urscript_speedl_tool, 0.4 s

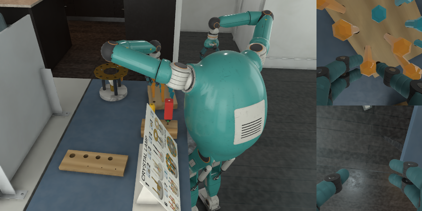R 337 717 1445, 0 100 0, -99 0 -13, 58, tips 0 -38 145, 12 37 147, -12 36 147. L -12 793 1277, 0 100 0, 87 0 -50, 18, tips 0 18 145, 12 -17 147, -12 -18 147. Base. Camera 933, 1 60 80, 100 -2 0

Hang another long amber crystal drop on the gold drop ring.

speedl(in_tool([0.000, 0.000, 0.000, 0.00, 0.00, 0.00]), a=5) # right
rq_move(138) # right
set_thumb([0.000, 0.000, 0.000]) # right
set_index([0.000, 0.000, 0.000]) # right
set_middle([0.000, 0.000, 0.000]) # right
speedl(in_tool([0.000, 0.000, -0.006, 0.00, 0.00, 0.00]), a=5) # left
rq_move(255) # left
set_thumb([0.000, -0.050, -0.029]) # left
set_index([0.000, 0.038, -0.017]) # left
set_middle([0.000, 0.035, -0.018]) # left
set_base([0.000, 0.000, 0.000])
